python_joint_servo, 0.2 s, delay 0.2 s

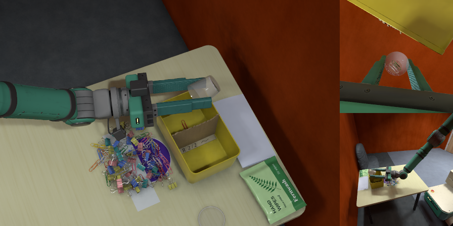R joints -138 -30 92 30 77 54 -39, 752 -198 154, 96 -28 5, 28 90 -34, 56. Camera 371 -685 1224, 24 39 -89, 91 -41 7
arm.servo_j([-2.404, -0.525, 1.598, 0.530, 1.337, 0.946, -0.679])
arm.gripper.move(0.056)

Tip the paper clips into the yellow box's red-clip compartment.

arm.gripper.move(0.053)
